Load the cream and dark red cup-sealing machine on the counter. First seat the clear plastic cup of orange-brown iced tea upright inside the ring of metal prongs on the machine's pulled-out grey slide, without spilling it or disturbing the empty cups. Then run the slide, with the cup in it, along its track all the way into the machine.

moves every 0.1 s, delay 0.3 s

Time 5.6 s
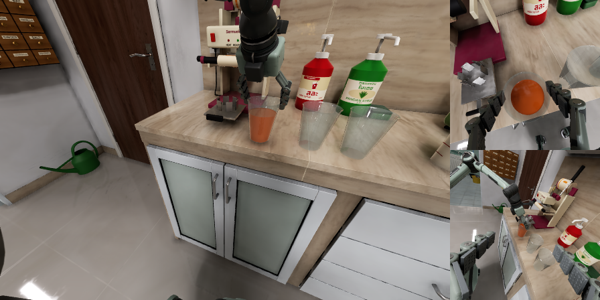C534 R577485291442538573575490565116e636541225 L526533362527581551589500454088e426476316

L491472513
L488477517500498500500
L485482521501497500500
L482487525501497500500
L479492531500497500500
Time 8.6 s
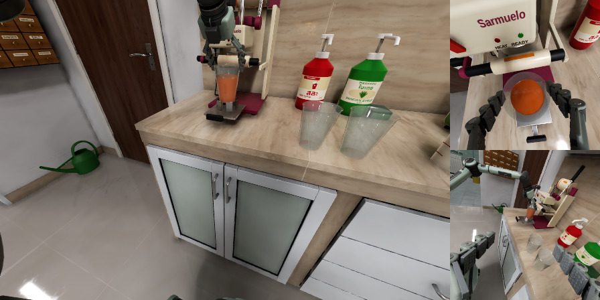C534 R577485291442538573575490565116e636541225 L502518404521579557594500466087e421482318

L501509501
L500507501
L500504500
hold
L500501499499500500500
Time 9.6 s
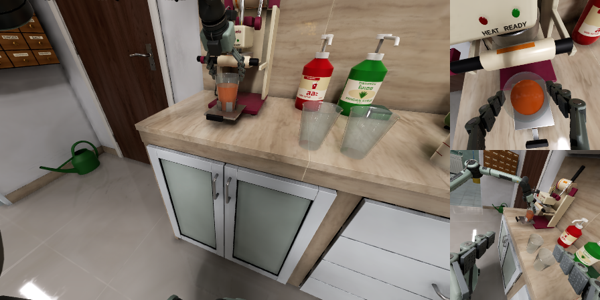C534 R577485291442537573575490565116e636541226 L502525405520581556594500466088e422484320

hold
hold
hold
hold
hold
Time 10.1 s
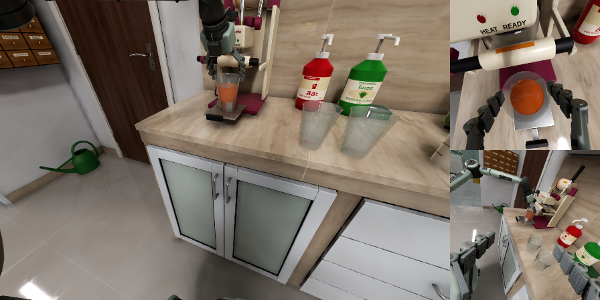C534 R577485291442537573575490565116e636541225 L502525405520581555594500466095e422484320

hold
hold
L497498493
L494497485
L491495477e482500492
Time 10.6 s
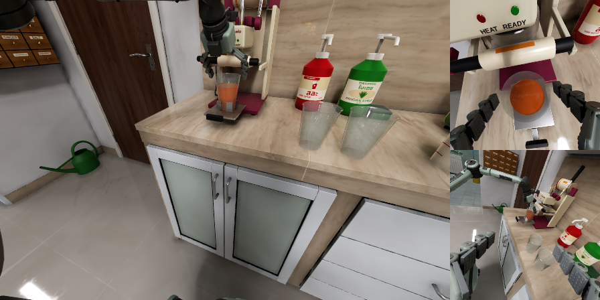C534 R577485291442537573575490565116e636541226 L502525405520581555594500466110e422484320

L490496470500500500460
L487499465500500500460
L485503461500500500460
L483510458e471508485
L482516457498500501460e471512486
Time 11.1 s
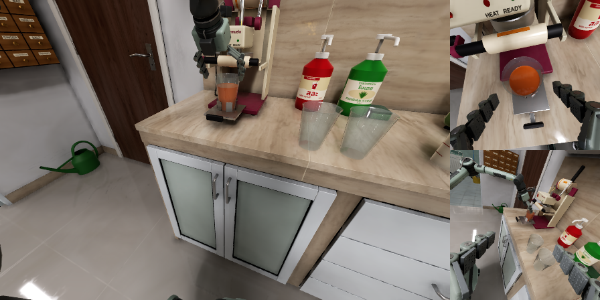C534 R577485291442537573575490565116e636541225 L498524393520580556594500466110e414484316

L484524461498500501460e474514488
L487531467499500500460
L491537477499500500460
L494538486499500500460
L498532495499500501464
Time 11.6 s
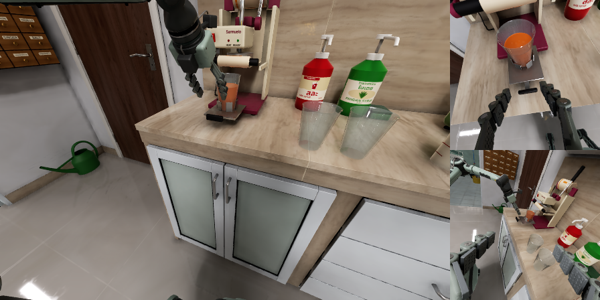C534 R577485291442537573575490565116e636541226 L489532371520580556594500466057e398488308

L501523502
L503515508
L504508510
L503503507
hold
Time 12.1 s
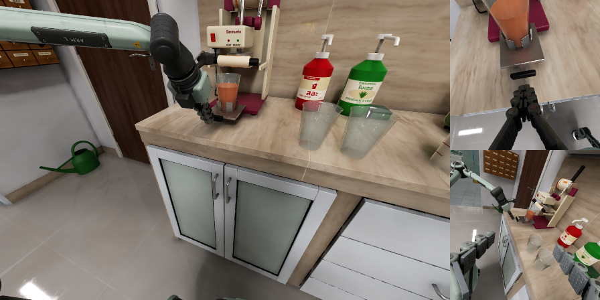C534 R577485291442537573575490565116e636541226 L487549366520581556594500466000e393494307

hold
hold
L502499505e501503503
L504499510
L505500512
L506500514
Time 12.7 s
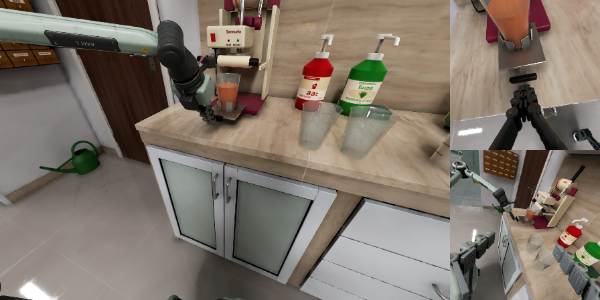C534 R577485291442537573575490565116e636541225 L488550369520581555594500466000e395494309

L508500519
L509500523
L510500525
L510500526
L511500527
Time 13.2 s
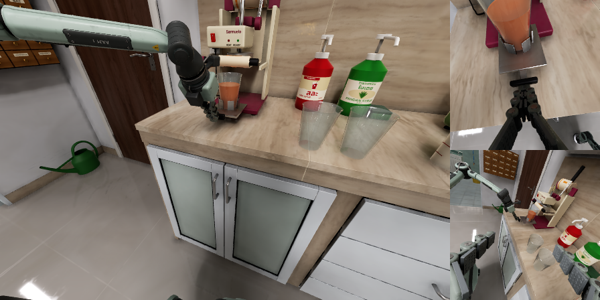C534 R577484291442537573576490565116e636541226 L491550376519581555594500466000e400493312

L511500527501500499500e515501511
L510500526e515503511
L510500525e516501510
L509500523e515500509
L508500520e513501508
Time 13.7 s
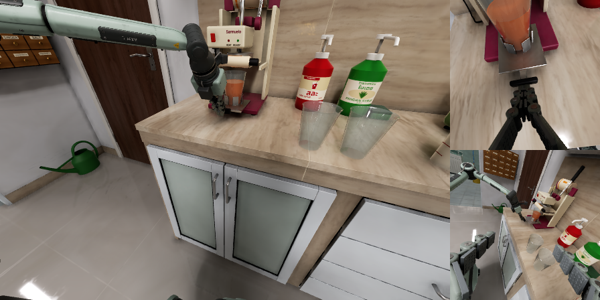C534 R577485291442537573576490565116e636541226 L496550389520581555594500466000e409491318

L506500516
L505500513
L505500512
L504500510
L503500507
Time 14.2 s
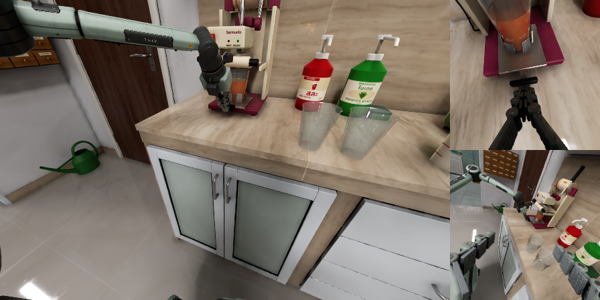C534 R577485291442537573576490565116e636541225 L500551400520581555594500466000e416492322

hold
hold
L499498499502500499540
L496495491501501499540
L491491478500500500540
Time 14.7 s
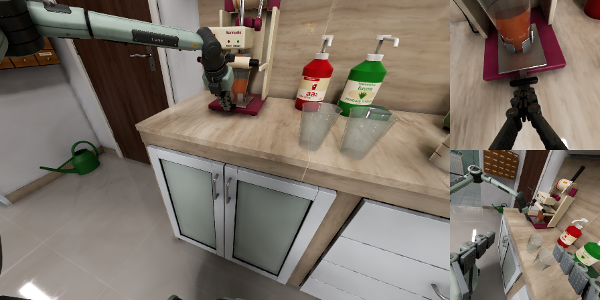C534 R577485291442537573575490565116e636541226 L501551403519582554594500466000e419492324

L488486469501500500540e478496486
L486479465500500500540e475496483
L486473465500500500540e477494481
L488472468500500501540e481494483
L489476473499500501540
